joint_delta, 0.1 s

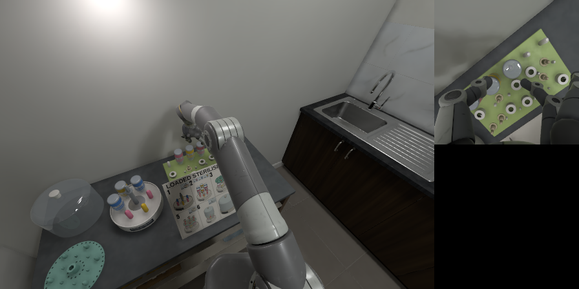R joints -20 62 6 54 -34 62 120, 803 270 164, 25 -6 -97, -25 -97 0, 59, tips 0 -42 176, 30 124 157, 0 40 178, -30 125 157. Torso joints 853. Base. Camera 22 155 905, 71 -1 -70, -2 -100 0

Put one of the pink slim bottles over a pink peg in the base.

R500531481446502534527501t500499500i500500500m500500500r500500500 B500500500
